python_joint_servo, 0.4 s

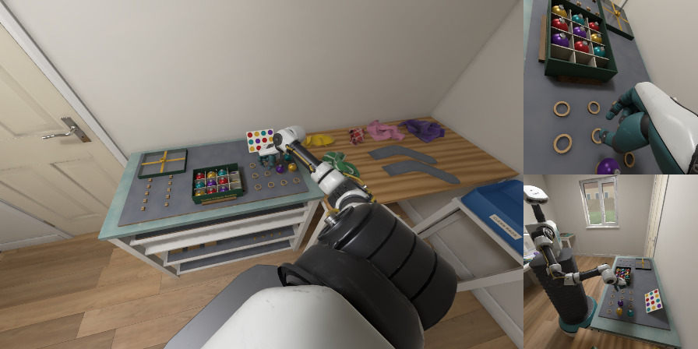R joints 12 47 85 65 -66 -32, 474 -469 100, 0 0 -100, 90 43 0, 7, tips 15 31 124, 15 63 126, 6 43 73, -10 40 66, -22 39 59. Torso joints 447. Base. Head -42 49. Camera 49 -58 717, 49 -44 -75, -67 -74 0
arm.servo_j([0.207, 0.816, 1.482, 1.127, -1.154, -0.554])
arm.gripper.move(0.007)
arm.move_thumb(0.015, 0.031, 0.124)
arm.move_index(0.015, 0.063, 0.126)
arm.move_middle(0.006, 0.043, 0.073)
arm.move_ring(-0.010, 0.040, 0.066)
arm.move_little(-0.022, 0.039, 0.059)
torso.move(0.447)
base.move(0.000, 0.000, 0.000)
head.move(-0.732, 0.851)

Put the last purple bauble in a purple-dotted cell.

arm.servo_j([0.384, 0.872, 1.087, 1.338, -1.274, -1.046])
arm.move_middle(0.006, 0.044, 0.074)
arm.move_little(-0.021, 0.039, 0.059)
